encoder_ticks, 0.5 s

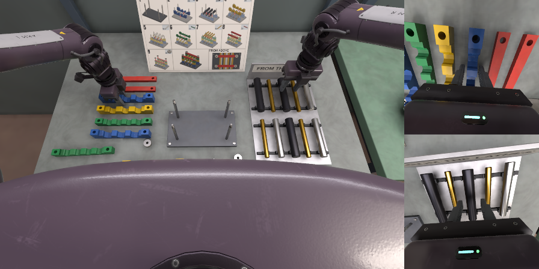R joints 94 43 -125 75 -60 11 -57, 547 -332 65, 0 1 -100, 0 -100 -1, 42. L joints 86 42 -122 72 -55 7 33, 533 324 8, 0 0 -100, 100 0 0, 32. Torso joints 835. Base. Head 0 68. Camera 114 0 664, 37 0 -93, 0 -100 0
3122,2539,631,2896,1370,2176,1402,42,3025,2522,657,2864,1419,2132,2429,32,835,0,0,2048,2047,2821

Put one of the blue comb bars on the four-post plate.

3122,2540,631,2896,1370,2176,1402,42,3029,2525,657,2868,1415,2132,2427,0,835,0,0,2048,2047,2820
